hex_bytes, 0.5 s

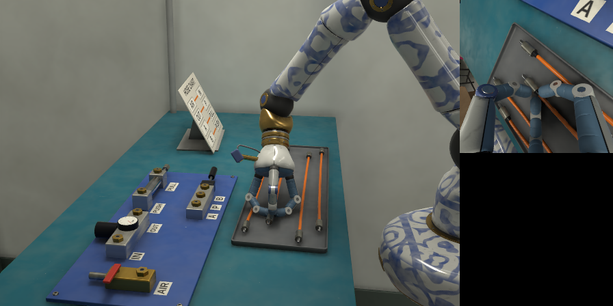R 87 487 973, -6 81 -59, 8 59 80, 12, tips 0 -17 132, 13 5 132, -11 5 132. Base. Camera 497, 0 34 94, 100 0 0

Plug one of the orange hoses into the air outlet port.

802777747800800800F168007F880E8008008008507D3809800800800
